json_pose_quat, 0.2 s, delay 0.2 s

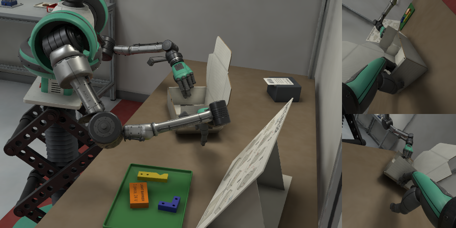R 484 -216 60, -1 30 -95, -7 95 30, 59, tips 15 10 124, 24 84 126, 6 84 125, -10 40 66, -21 39 59. L 461 142 45, 36 -19 -91, -8 97 -23, 7, tips 14 -34 124, 21 -55 122, 5 -57 122, -10 -42 64, -21 -39 60. Base. Camera 294 -1463 748, 6 90 -44, 100 -5 4
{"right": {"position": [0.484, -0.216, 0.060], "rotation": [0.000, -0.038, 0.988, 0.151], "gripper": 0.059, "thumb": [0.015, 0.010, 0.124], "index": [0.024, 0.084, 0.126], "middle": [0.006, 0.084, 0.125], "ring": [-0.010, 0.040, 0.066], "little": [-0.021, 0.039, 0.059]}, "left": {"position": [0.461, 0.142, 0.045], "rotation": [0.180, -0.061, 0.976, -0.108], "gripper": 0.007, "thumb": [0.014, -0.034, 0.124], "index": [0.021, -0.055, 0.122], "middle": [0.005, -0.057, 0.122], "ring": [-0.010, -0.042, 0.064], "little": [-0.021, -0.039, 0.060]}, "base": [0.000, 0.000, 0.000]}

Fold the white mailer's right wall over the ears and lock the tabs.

{"right": {"position": [0.481, -0.156, 0.069], "rotation": [0.037, -0.023, 0.960, 0.276], "gripper": 0.060, "thumb": [0.015, 0.009, 0.124], "index": [0.024, 0.083, 0.126], "middle": [0.006, 0.085, 0.126], "ring": [-0.010, 0.041, 0.065]}, "left": {"position": [0.459, 0.142, 0.028], "rotation": [0.167, -0.060, 0.978, -0.106], "gripper": 0.000, "thumb": [0.016, -0.043, 0.122], "index": [0.022, -0.054, 0.122], "middle": [0.005, -0.055, 0.121], "ring": [-0.010, -0.040, 0.066], "little": [-0.021, -0.039, 0.059]}}
